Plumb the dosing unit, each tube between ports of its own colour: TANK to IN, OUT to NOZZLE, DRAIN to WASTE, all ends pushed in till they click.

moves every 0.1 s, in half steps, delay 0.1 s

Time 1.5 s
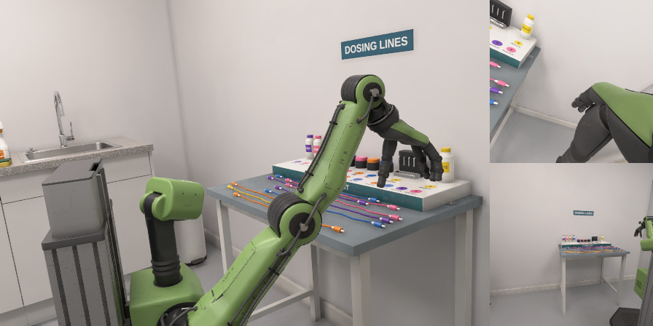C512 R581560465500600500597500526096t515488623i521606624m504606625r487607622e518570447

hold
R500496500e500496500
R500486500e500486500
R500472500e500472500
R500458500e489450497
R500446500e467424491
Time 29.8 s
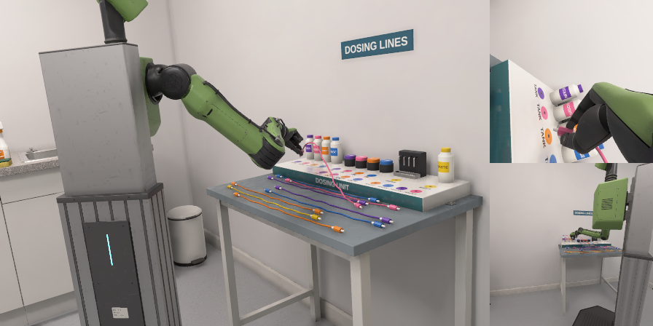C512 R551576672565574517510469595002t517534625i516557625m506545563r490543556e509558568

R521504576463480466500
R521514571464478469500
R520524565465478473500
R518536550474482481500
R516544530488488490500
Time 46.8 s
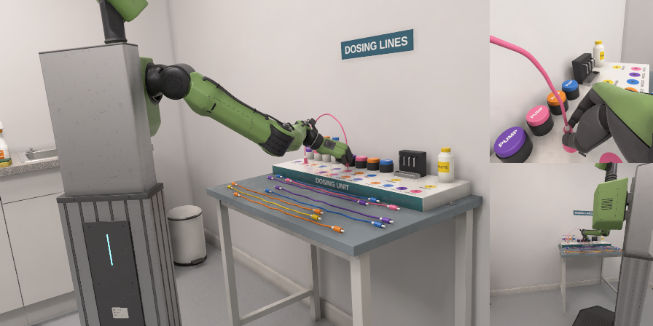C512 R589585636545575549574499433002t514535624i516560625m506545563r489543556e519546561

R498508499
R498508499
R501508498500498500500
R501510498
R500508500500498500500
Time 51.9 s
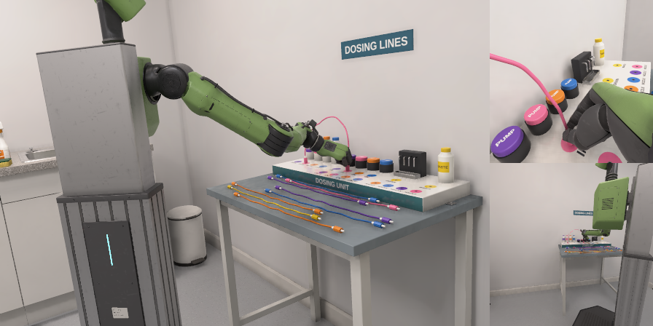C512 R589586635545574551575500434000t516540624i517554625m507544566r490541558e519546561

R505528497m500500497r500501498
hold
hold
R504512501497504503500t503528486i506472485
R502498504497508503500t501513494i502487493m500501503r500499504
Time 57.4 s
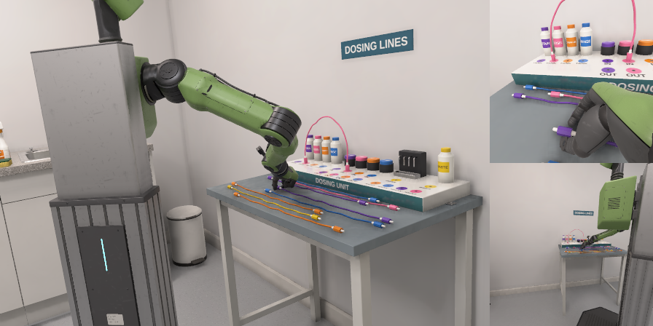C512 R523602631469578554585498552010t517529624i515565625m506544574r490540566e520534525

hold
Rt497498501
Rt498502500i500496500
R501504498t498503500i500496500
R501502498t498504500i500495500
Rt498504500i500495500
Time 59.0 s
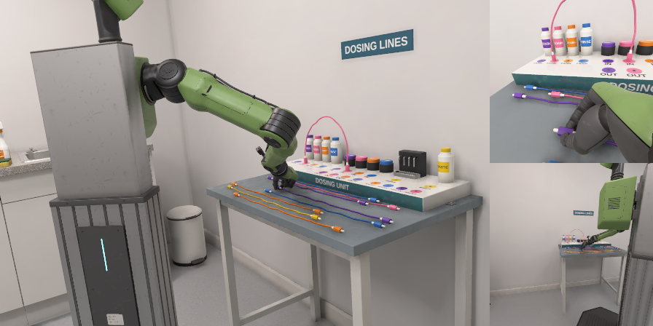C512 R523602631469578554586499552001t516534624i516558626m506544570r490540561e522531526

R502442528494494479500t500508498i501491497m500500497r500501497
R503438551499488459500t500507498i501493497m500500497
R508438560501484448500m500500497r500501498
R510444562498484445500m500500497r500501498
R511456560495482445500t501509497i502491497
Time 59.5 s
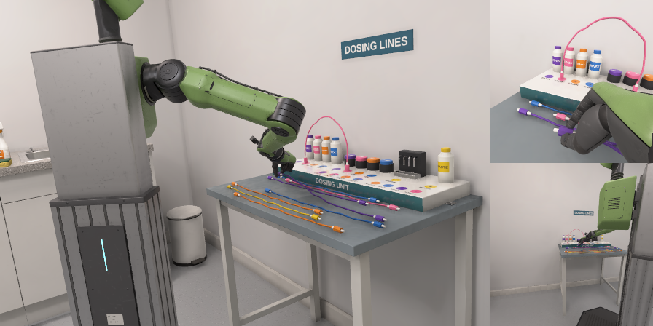C512 R525588640488586550578477559002t516534624i516558625m507544566r490541558e523532532

R511466560491482447500i501492498m500501498r500501499
R511476560488482447500t501510497i502490497r500501499
R510484562485480450500t501511497i502488496
R510488565483480453500t501513496i502486495
R510490567480482453500t501514495i502485494
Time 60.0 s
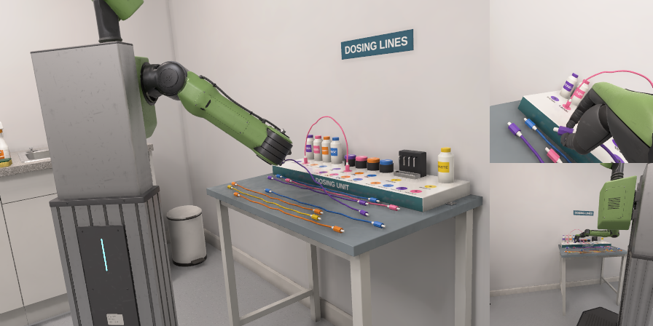C512 R529581655521588542550454573002t517534624i516558625m507545563r490543556e511554544

R508490573476482455500t501516494i502483493
R506486578473480455500i503484494
R508484584469480457500
R513482588468478458500
R518484588466476460500
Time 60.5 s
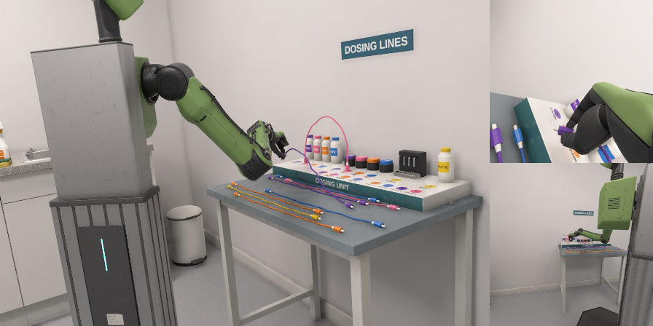C512 R532578674548583527519459589002t517535624i516558625m507545563r490543556e497564571

R525488586465476458500
R535496581463474460500
R542506577465474461500
R544520565468474464500
R543530554472476468500
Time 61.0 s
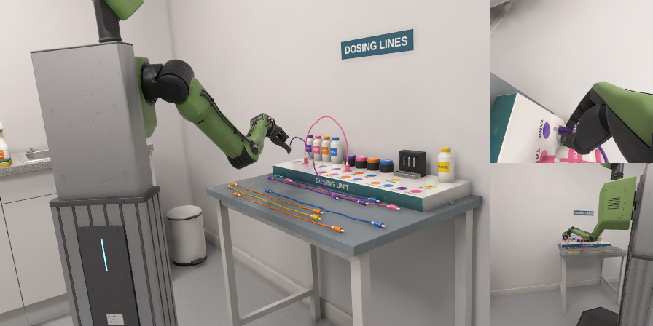C512 R541576695570569517489488599002t517535624i516558625m507545563r490543556e491556597

R538542533483484480500
R527546518
R513534503
R506514500t501510497i501488496m500500499
Rt500506499i500493498
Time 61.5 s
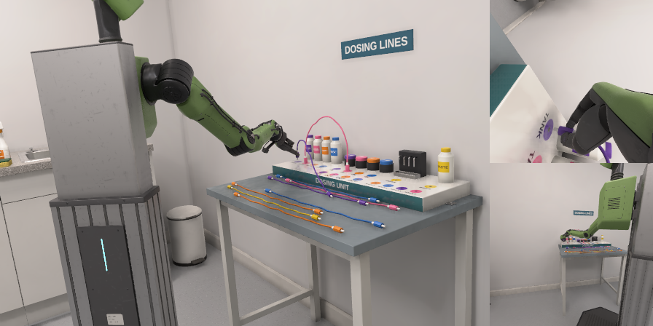C512 R548585702577562517479500598002t517535624i516558625m507545563r490543556e490551603

hold
Rm500500501
Rr500500501
R498500499
R498504499501496496500
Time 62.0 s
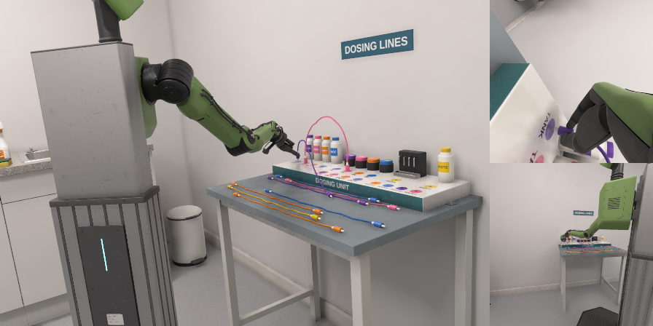C512 R549585702577562517479500598003t517534625i516558626m507545563r490543556e490551603

R500508497502494491500
R500508497
R501506498
R500508500
R500510500
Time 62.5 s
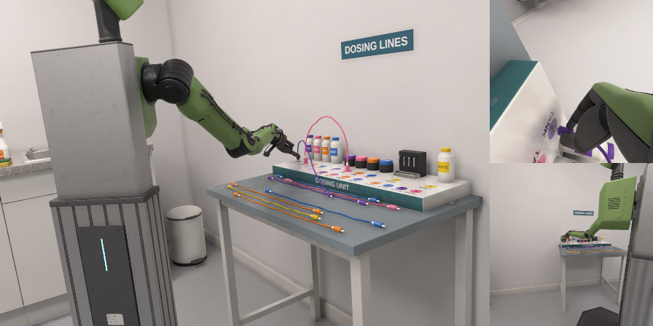C512 R549587701578559520476499597003t517534625i516558626m507545563r490543557e490552602

R497508500500500500500
Rt501509497i501491497
R500506500t502511496i502489496r500500499
Rt502512496i502487496m500500499
Rt502514495i502486495
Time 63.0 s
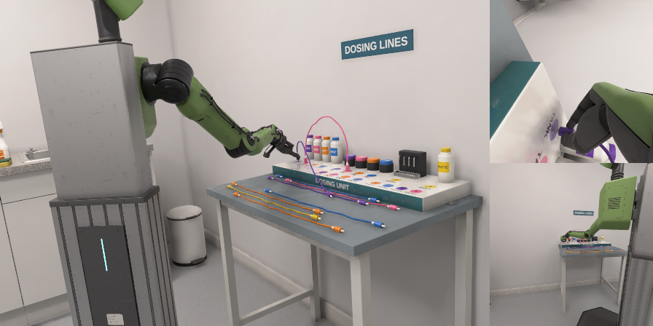C512 R548587701578559520476499597002t517534624i516558625m507545563r490543556e490553602

Rt502516495i503485494
Rt502516494i503484493
R501502498
R500496500
R500494500
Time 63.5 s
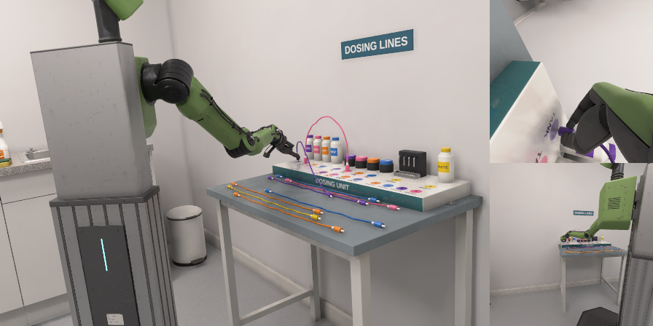C512 R548587701578559520476499597002t517534624i516558625m507545563r490543556e490553602

R500490500t501512496i502488496
Rt500506498i501494498
R500496500
Ri501493498m500500501
hold
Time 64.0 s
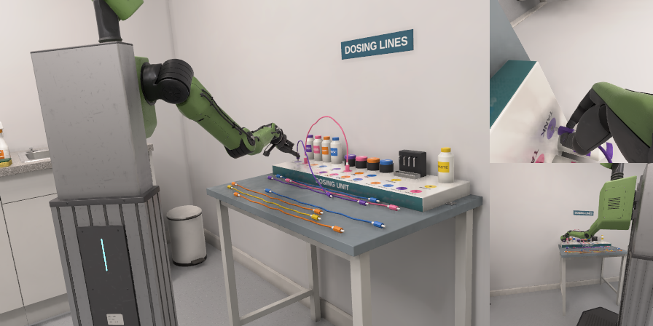C512 R549586701578559520476499597003t518534624i516558625m507545563r490543556e490553602

hold
R499498502493502502500
R497498503485502505500
R499496504486502504500
hold
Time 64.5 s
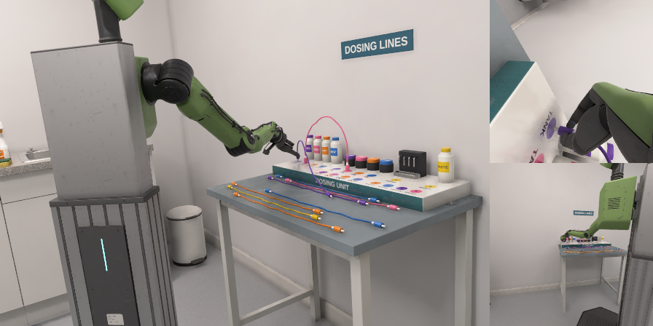C512 R548586702577562515477505597003t518534624i516558625m507545563r490543556e490550605

R500500500
hold
hold
R500500500
R498502499
R500506497
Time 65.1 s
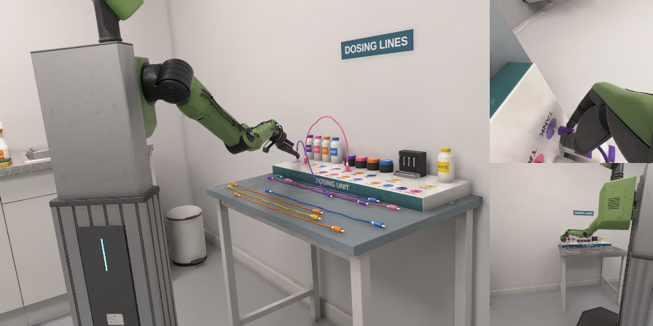C512 R548586702577562514477506597003t518534624i516558625m507545563r490543556e490550605

R501506498
R500508500
R500508500
R498508499
hold
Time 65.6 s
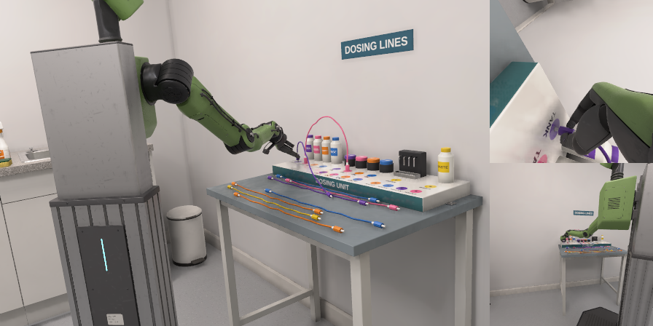C512 R548587701577562514477506597003t517534624i516558625m507545563r490543556e489550605

Rt499508498i501491497r500500501
Rt499510498i502489497
Rt500512497i502487496
Rt501513496i503486495r500500499
Rt501515495i503484494m500500499
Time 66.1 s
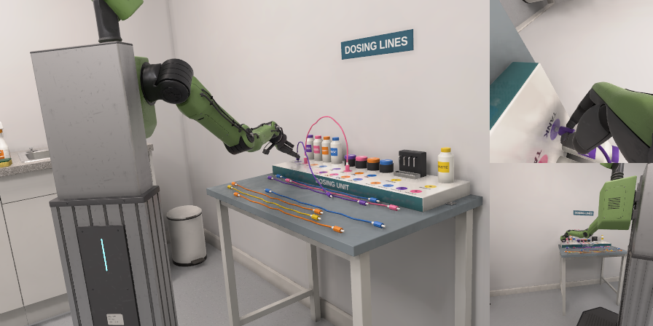C512 R548587701577562514477506597002t517534624i516558626m507545563r490543557e489550605

R501508498t502523491i505476489m499500500
R501512498t503527488i505472486
R500516497499500502500t503528488i506472486
R501520496
R501522496m501500500
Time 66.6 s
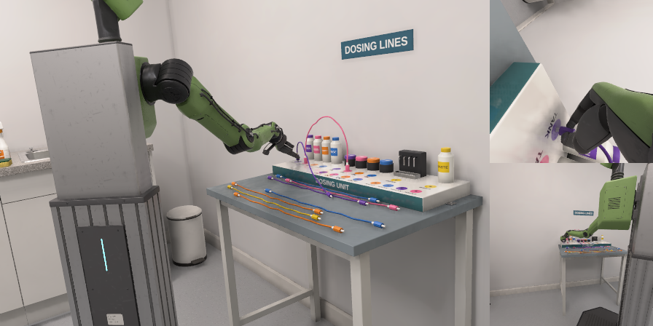C512 R548588701577562515477505597001t516535624i516558625m506545563r490543555e489550605

hold
hold
R503516497t504526489
R501510498t501513496i502486495
R500502500t500499500i500501500
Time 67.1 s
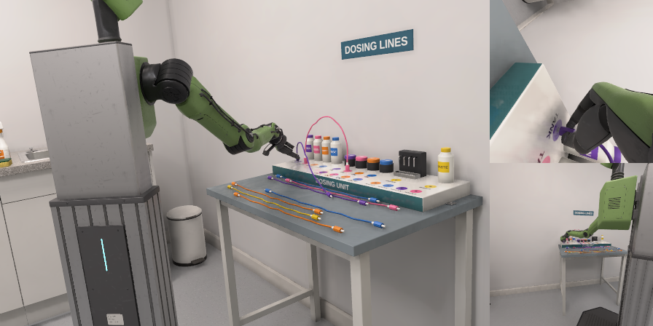C512 R548588701577562515477505597001t516535624i516558625m507545563r490543555e489550605

R500500500t500498500i500502500
R500498500
R500492500
R501484498503502500500
R503478500504502501500
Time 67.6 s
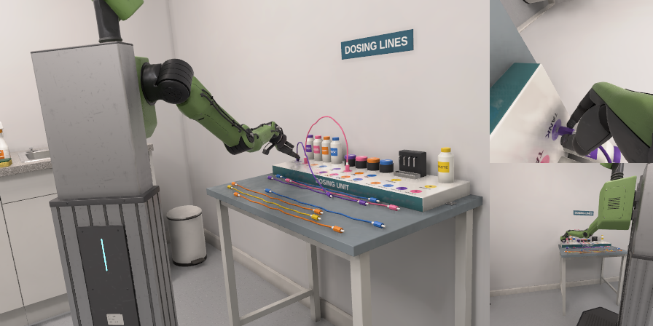C512 R548587701577562514478506597005t516533624i516560626m507545563r490543555e490550605

R503478500504502501500
R502484501504502501500
Ri500501500m500500502r500499502
Rt499500500m500498504r500499505
Rm500497506r500498508
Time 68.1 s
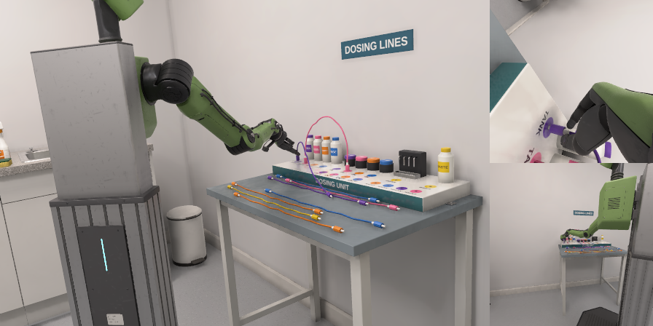C512 R549584701577562515479503598005t516533624i516561625m507545565r490542557e490550604

Rt499503500i500496500m499499509r500498509
Rt499504500i500495500
R501500498i500495500
Rt500504500i501494500
Rt500499500i501495500m500500501
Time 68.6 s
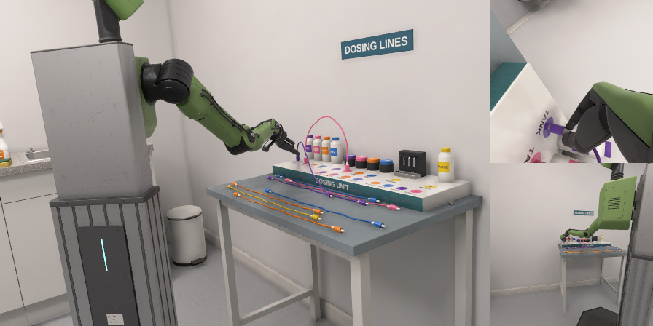C512 R549584701577562515479503598000t515536624i516556626m506543574r490540566e490550604

Rt501500500
Rt501512496i502487495m500500499r500500498
Rt502524491i504477489m500500497r500500497
R502504501t504533485i506470483
R503508500m500500497r500500497
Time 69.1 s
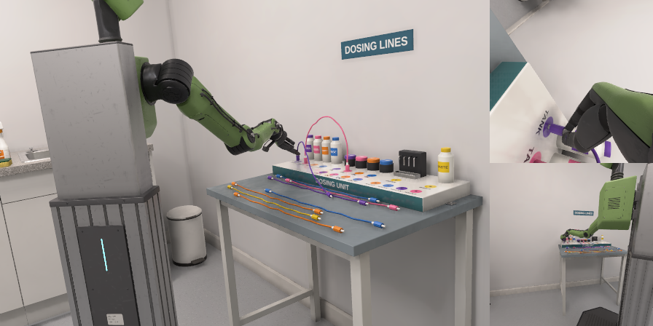C512 R549584701577562515479503598000t515537624i517553626m506543572r490540564e490550604

R501514498t503527488i505474486m500500497r500500497
R501520496t503530486i506471484m500500497
R501524496t504532484i507468481m500500497r500500497
R501528493m500500497r500501497
R501532493m500500497
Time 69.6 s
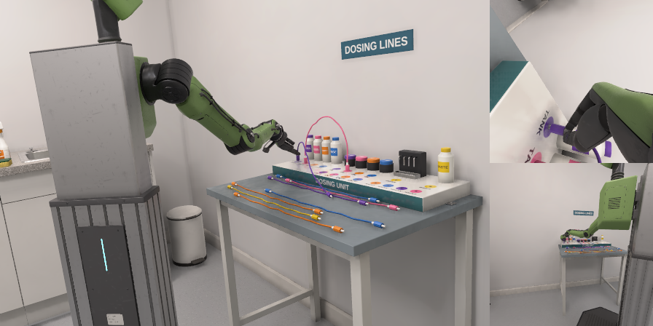C512 R549584701577562516479501598000t514538624i516554626m506544567r490540559e490550604

R502536491496500502500m500500497r500501498
R502542491
R504546490m500501498r500501498
R504550490
hold
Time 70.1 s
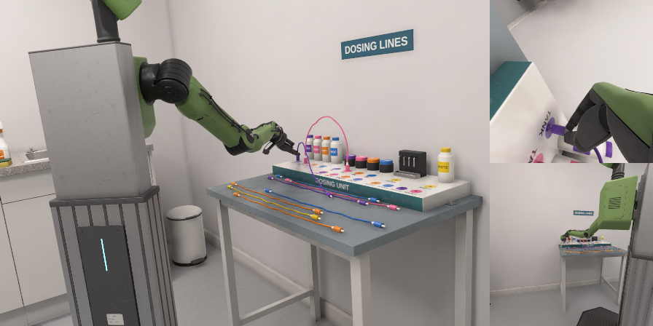C512 R549586701577561517478500598000t513539623i516554626m506544564r490542557e490551604

Rm500501499r500501499
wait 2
R504518495t506528487i506470484m500499500r500500501
R502500501t504513495i503486493m500500502r500499504
R500496500t503496500i500504499m500499505r500499505
R496494499t502490501i499511500m500499507r500497507
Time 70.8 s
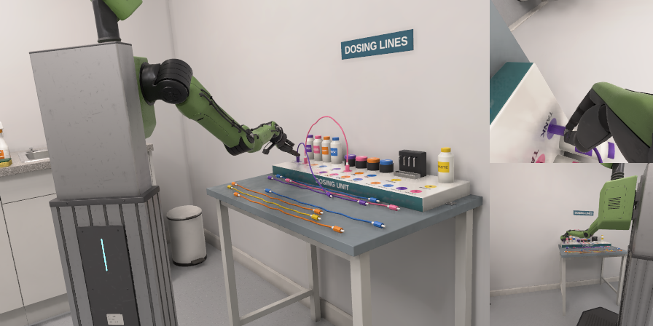C512 R549586702577562515479502598000t514538624i517554626m506545564r490542558e490551604

R487494497t501489501i498512500m500499505r500498507
R477492496500498500500i498510500r500499505
R471492493499498502500t500497500i499503500m500500502
R465490491500498503500m500500502
R452480485500498503500m500500502
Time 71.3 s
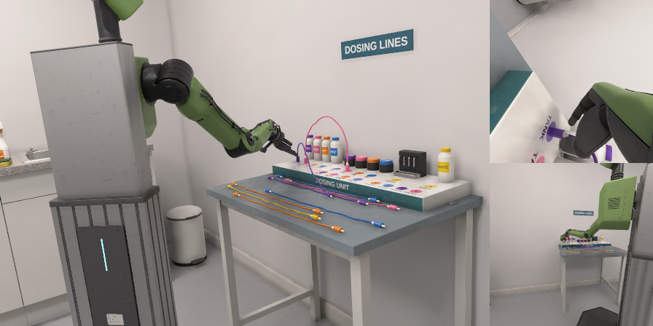C512 R544584700576563515478503597012t515528624i515567625m506544571r490540566e489554601

R447474472502498504500m500500502
R475472438509512511500i500499500m500500502
R509480402515528519500
R530484380520538523500
R532486376520540523500m500500501
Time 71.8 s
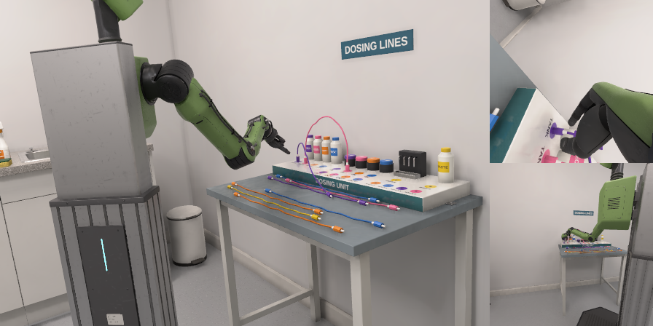C512 R538579685571569512489494599011t515528624i515566625m506544574r490540566e493562583

R530484378520542523500
R529484376521544521500
R528484381520544520500
R525488384520544517500
R521490394518542516500
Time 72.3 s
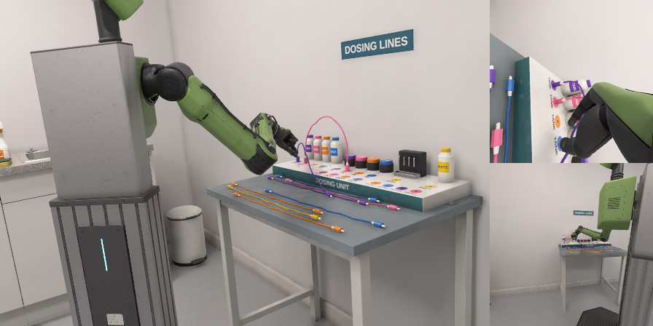C512 R544575654560580502527477594011t515528624i515566625m506544574r490540566e511555555

R514492406516538512500
R510494429512532508500
R508496448509524505500
R505500473505514504500
hold
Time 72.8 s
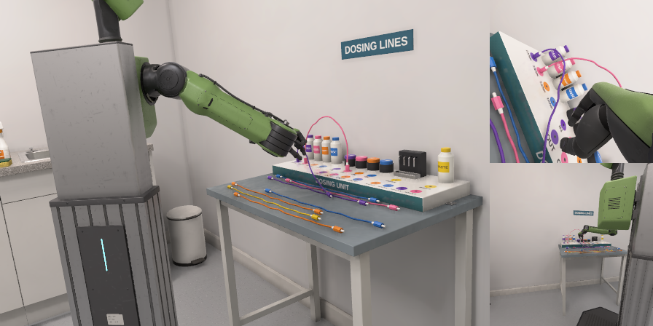C512 R547574634552585497553470579011t515528624i515566625m506544574r490540566e521541542

R500500500
hold
B500500501
B501500509
B502500525
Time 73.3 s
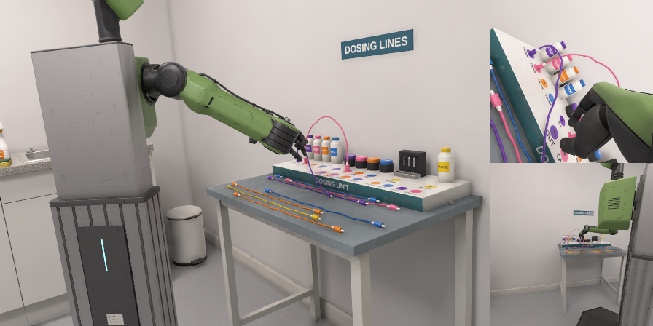C512 R547574634552585497554470579011t515528624i515566625m506544574r490540566e520541543

B504500544
R497500506 B505500558
B506500567
B506500570
B506500568
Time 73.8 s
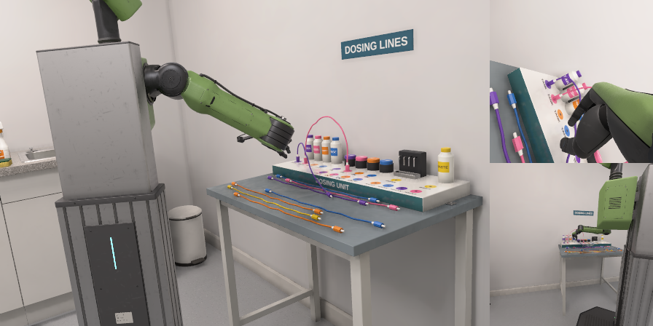C512 R528574661552585506539471587011t515528624i515566625m506544574r490540566e518542569

B506500560
B505500547
B503500531
R501500497 B503500512
R504498495 B511500497
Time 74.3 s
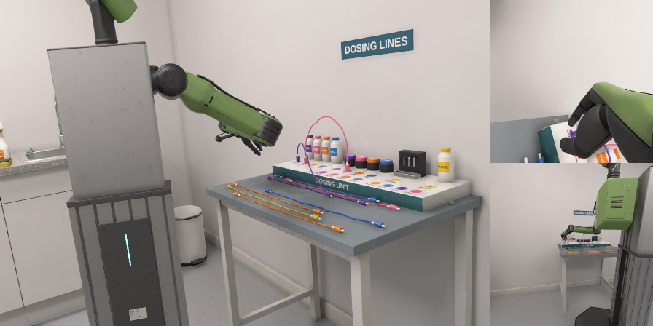C512 R505574683550585514523471593011t515528624i515566625m506544574r490540566e512542588

R503500496 B526500487
B541499481
B552499478
R500502507 B554499478
R502500499500500500500 B548499481
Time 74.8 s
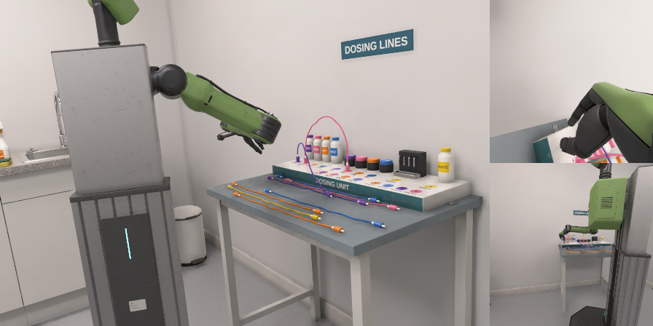C512 R510574694551585512528470591011t515528624i515566625m506544574r490540566e512541600

R501498497 B535499484
B517500492
B504500492
B499500479
R501496494 B499500460
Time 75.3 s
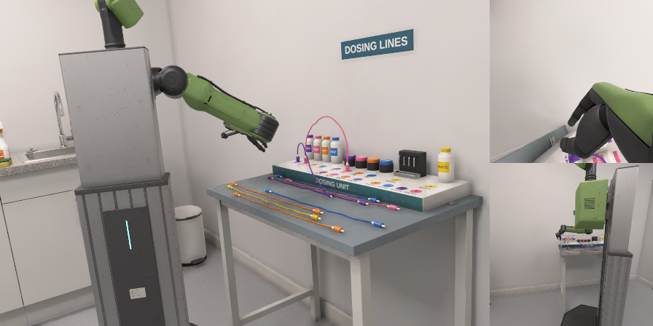C512 R514574701551585510533471590011t515528624i515566625m506544574r490540566e512542604

R503500498 B500500443
B500500433
R500500497500500500500 B500500429
R500498497 B500500432
B500500440
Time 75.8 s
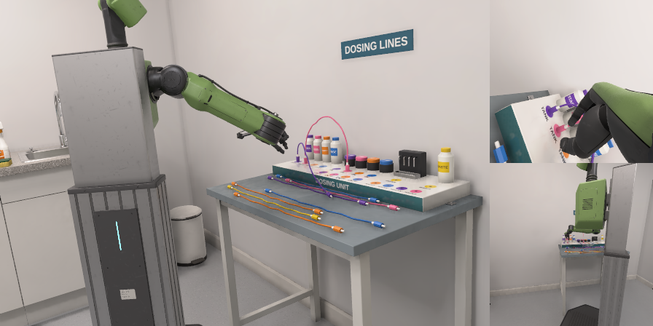C512 R538574673552585499551470581011t515528624i515566625m506544574r490540566e516541578

B500500452
B500500469
R498500503
R496498505
hold
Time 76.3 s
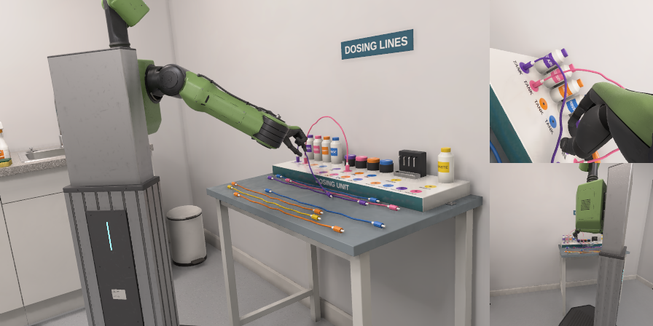C512 R549574655551585492560470574011t515528624i515566625m506544574r490540566e515541567

hold
hold
R496498499
R478488496
R462480487497502500500
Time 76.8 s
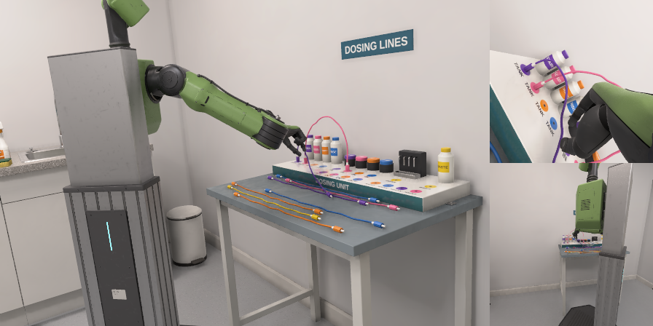C512 R548574656551585492560470574011t515528624i515566625m506544574r490540566e515541567

R473492455491512498500
R500512423482522497500
R529528404475534496500
R543534399472540494500
R543536395472540494500
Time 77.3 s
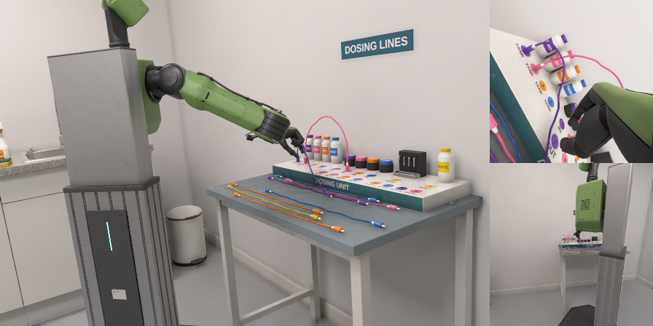C512 R547575639550582472572478566011t515528624i515566625m506544574r490540566e517536562

R537536390473536492500
R532536387474532491500
R532532390476532489500
R541530405478538493500
R547530423478546499500
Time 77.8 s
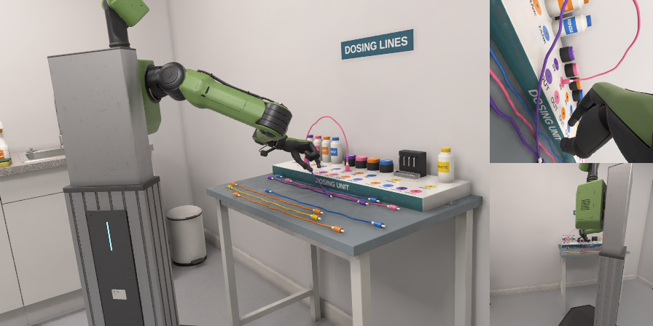C512 R557584610543568441588484545011t515528624i515566625m506544574r490540566e518532557

R538534446481546508500
R521538466485540514500
R509544482495526514500
R503546490502514511500
R501532496
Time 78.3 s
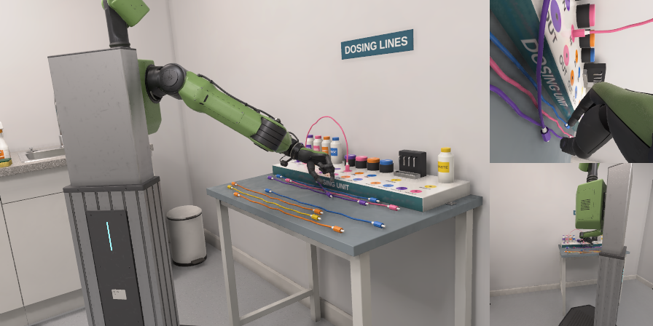C512 R562594599514563423599496515011t515528624i515566625m506544574r490540566e512544563

hold
R500500500
hold
R500502500
R500516493502496501500
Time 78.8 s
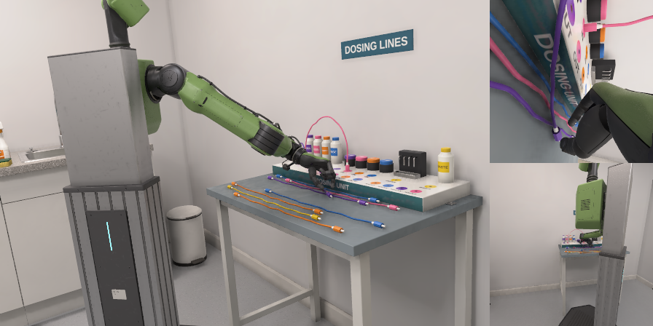C512 R562597598513563424599497514011t515528624i515566625m506544574r490540566e512545563

R501530486502492501500
R499530484502494501500
R500520493503498502500
R498510499
R499504502
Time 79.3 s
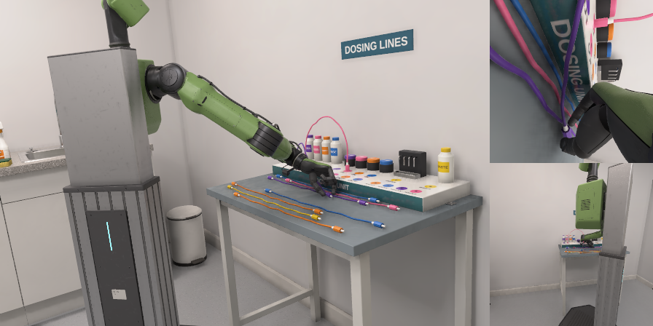C512 R563603596514565425598498517011t515528624i515566625m506544574r490540566e511546561

hold
hold
Rt500504501i500494500
Rt500504500
Ri501494500
Rt500505500i501492500
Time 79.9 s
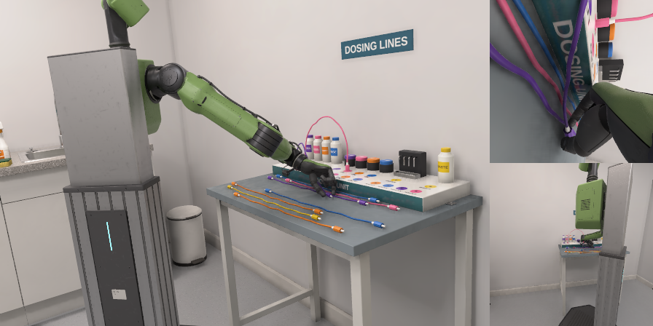C512 R563603596514565425598498517007t515531624i515564626m506544574r490540566e511546561

Rt500504500
Rt500504500i501493499
R500502497500500500500t501505499i502489497m500500499
Rt502511497i503483495m500500497r500500498
Rt503517494i504478492r500500497
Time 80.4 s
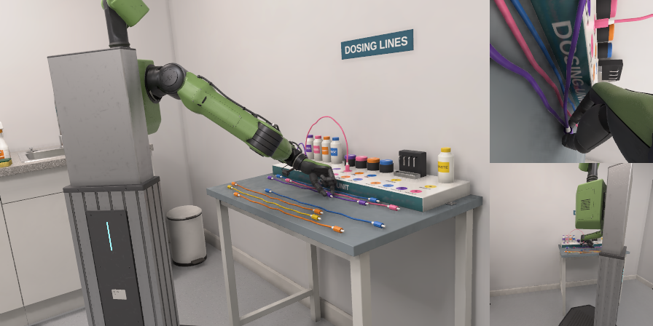C512 R563602596515565425598498518003t514534625i515560627m506544574r490540566e511545561

Rt503518494i504478492m500500497
Rt502517494i503480492m500500497r500500497
R499504502t502515495i502480493m500500497r500500497
Rt502514495i501482493m500500497
Rt503513496i503483494m500500497r500501497
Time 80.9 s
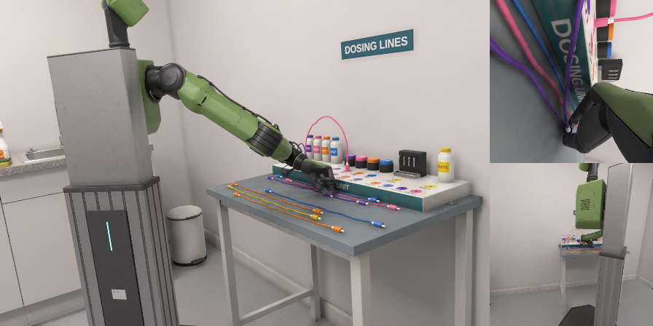C512 R563602596515565425598498518001t513535624i516558627m506544569r490540561e511546561

Rt503512496i503484494m500500497r500501497
Rt502511497i502486495m500500499r500500499
Rt502504498i501494497m500500502r500499503
Rt502497500i500504499m500498504r500499506
Rt501494500i499507499m500498505r500499506
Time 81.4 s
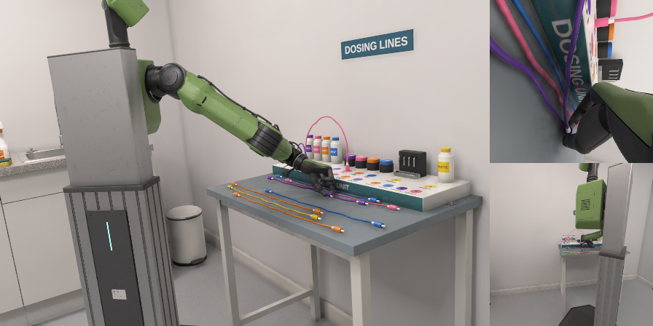C512 R563603596515565425598498517003t514533624i516559626m507544569r490540561e511546561

Rt501494500i499507499m500499504r500500505
Ri500507500
Rt501496500i500502500m500501502
hold
R500498500m500501502
R500494500t502499500
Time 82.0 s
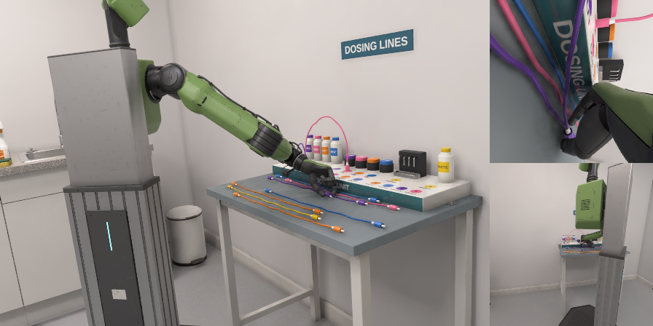C512 R563603596515565426598498518013t514527624i515566625m507543573r490540566e511546561

R500488500498500499500t502500501
R500482500497500498500t501501500
R498476503497500498500t500502500
R496474512t499502500
R496478515t499501500
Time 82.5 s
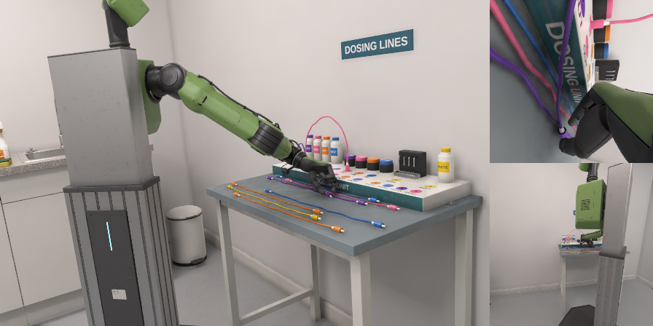C512 R562599597516563424598497518012t516527624i515566625m507544574r490540566e512544561

hold
R499496502
hold
hold
R500516490502494501500
R499532482502490501500
